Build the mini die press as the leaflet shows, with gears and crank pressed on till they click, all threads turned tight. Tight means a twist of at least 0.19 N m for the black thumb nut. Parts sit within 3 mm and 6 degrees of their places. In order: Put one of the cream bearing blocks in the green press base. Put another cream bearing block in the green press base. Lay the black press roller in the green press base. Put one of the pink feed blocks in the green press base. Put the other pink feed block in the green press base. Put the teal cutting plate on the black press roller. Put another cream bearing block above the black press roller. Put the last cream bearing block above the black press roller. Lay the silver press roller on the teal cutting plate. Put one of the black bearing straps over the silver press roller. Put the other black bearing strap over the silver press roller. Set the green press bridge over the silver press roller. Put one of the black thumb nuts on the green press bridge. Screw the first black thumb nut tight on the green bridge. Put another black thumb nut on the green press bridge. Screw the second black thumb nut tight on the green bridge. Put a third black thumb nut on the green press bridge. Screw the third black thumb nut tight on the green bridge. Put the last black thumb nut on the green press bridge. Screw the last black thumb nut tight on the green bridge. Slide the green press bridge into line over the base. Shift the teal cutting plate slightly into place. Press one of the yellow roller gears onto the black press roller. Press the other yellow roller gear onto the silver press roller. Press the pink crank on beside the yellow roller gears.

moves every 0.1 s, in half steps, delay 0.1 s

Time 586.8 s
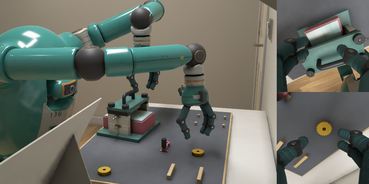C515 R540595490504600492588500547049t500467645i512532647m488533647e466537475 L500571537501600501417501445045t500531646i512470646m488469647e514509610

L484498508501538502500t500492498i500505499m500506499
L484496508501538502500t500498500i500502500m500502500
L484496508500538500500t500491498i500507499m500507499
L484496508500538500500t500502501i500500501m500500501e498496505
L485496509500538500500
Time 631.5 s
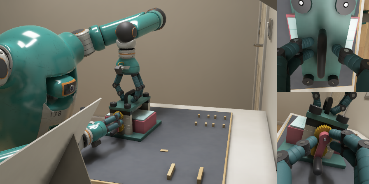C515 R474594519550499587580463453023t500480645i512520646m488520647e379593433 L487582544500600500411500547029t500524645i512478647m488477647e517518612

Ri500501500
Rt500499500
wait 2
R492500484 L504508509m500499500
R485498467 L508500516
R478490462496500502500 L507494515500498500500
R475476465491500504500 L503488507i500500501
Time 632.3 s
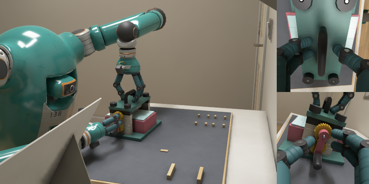C515 R472594514550499587580463453026t500478645i512521646m488521647e374590432 L488582546500600501411500546034t500527647i512474647m488477647e517518615

R475456474484500508500 L501488502t500498499i500502499m500501500
R476440482479500512500 L500490500t500492499i500506499m500504500
R477432489477500513500e506360446 L500494500t500492499i500507499m500505500
R479436492476500511500 L500496500t500493499m500505500
R482448495480500509500 Lt500494500i500505500m500505500
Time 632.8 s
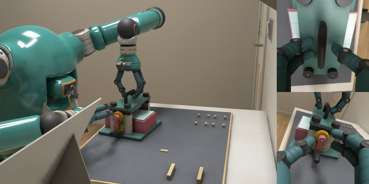C515 R466580509549519585584463460026t500478645i512521646m488521647e374559420 L488579546500600500411500546024t500521646i512480647m488480647e516516615

R487462495486500509500 Lt500494500i500505500m500505500
R494480496 Lt500495500i500505500m500505500
Lt500494500i500505500m500505500
Lt500494500i500505500m500505500
Lt500494500i500505500m500505500
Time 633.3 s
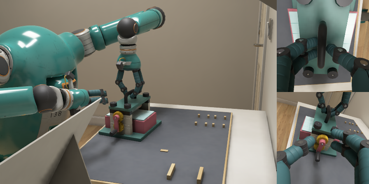C515 R463574508548529583585463463026t500478645i512521646m488521647e373548418 L488579546500600500411500546008t500512646i512486647m488487647e516516615

Lt500494500i500505500m500506500
Lt500499500i500501500m500503500
Lt500488494i500509496m500509496
Lt500478486i500517491m500517491
L497498495t500471480i500524487m500523487
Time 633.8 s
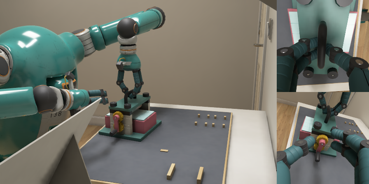C515 R463574508548529583585463463026t500478645i512521646m488521647e373549419 L488580546500600500411500546000t500507645i512491646m488491647e516517615

L498494490t500473482i500522488
L497490484t500475484
L495486480i500519490
L494486478t500476484
L494484477
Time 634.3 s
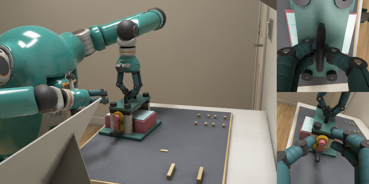C515 R464574508548529583585463463026t500478645i512521646m488521647e373549419 L487581545500600501411499546000t500502643i512496644m488496645e517517612

L494482477
L494480477
hold
hold
hold
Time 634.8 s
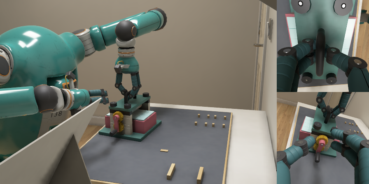C515 R464574508548529583585463463026t500478645i512521646m488521647e373549419 L487581544500600502411499545000t500502643i512496644m488496644e517517610

hold
hold
R496500495
R493500494
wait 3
L495480480497500499500
L495480480497498499500
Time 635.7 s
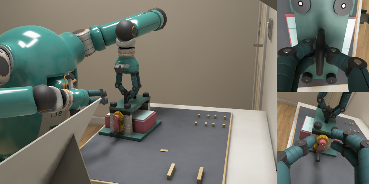C515 R463574508548529583585463463026t500478645i512521646m488521647e373548419 L487581544500600502411499545000t500502643i512496644m488496644e517517610

L495478480497496497500
L494478478495496498500
L494476478496496500500
L494476478496496500500
hold
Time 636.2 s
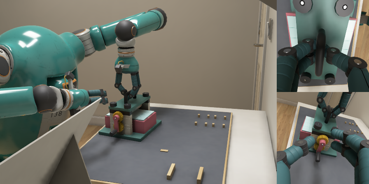C515 R463574508548529583585463463026t500478645i512521646m488521647e373548419 L487581544499600502409499542000t500502643i512496644m488496644e517517610

hold
L492478482
L491478485
L489478485
L487478486
hold
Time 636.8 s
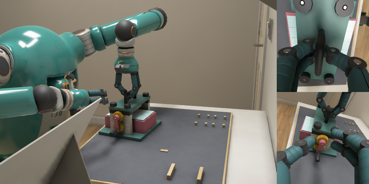C515 R463574508548529583585464463026t500478645i512521646m488521647e373548419 L486581544500600502409499541000t500501642i512496645m488495645e517517610

hold
L490480487
L493484490
R497500497 L494488492
L497492495
L498494496
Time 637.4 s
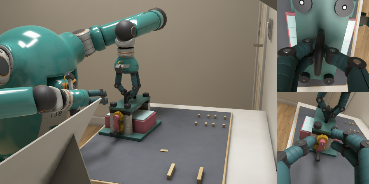C515 R463574508548529583585464463026t500478645i512521646m488521647e372548419 L486581544500600501409499541000t500500642i512496645m488495645e517517611

L500498500e497494503
L504498505t500478485i500518490m500519490e496494506
L506496508t500484490i500514493m500514493e498496514
L506494508t500499499i500502499m500502499
Lt500511503i500492502m500492502
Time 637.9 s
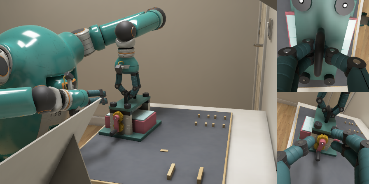C515 R463574507548529583585463463026t500478645i512521646m488521647e372549419 L487582545500600500409500542000t500500642i512496644m488496644e517517613

Lt500519503i500484502m500483502
L500498500t500521503i500482502m500482502
Lt500515501
Lt500508500m500493500
Li500497500
